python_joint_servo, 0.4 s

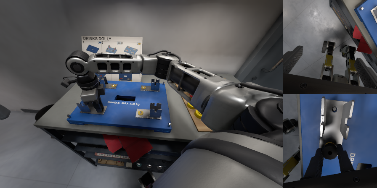R joints 83 20 -81 91 84 -97 0, 454 -46 925, 0 0 -100, 94 -35 0, 29. L joints 120 48 -89 112 118 -104 68, 359 179 1108, 0 0 -100, 0 -100 0, 110. Torso joints 379. Base. Head -34 42. Camera 110 -47 1259, 62 -42 -67, -56 -83 0
right.servo_j([1.448, 0.356, -1.405, 1.583, 1.458, -1.691, 0.000])
right.gripper.move(0.029)
left.servo_j([2.093, 0.833, -1.550, 1.948, 2.058, -1.809, 1.179])
left.gripper.move(0.110)
torso.move(0.379)
base.move(0.000, 0.000, 0.000)
head.move(-0.593, 0.731)

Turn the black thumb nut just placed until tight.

right.servo_j([1.433, 0.355, -1.382, 1.586, 1.443, -1.709, 0.914])
right.gripper.move(0.000)
left.servo_j([2.095, 0.831, -1.549, 1.947, 2.059, -1.811, 1.180])
torso.move(0.378)
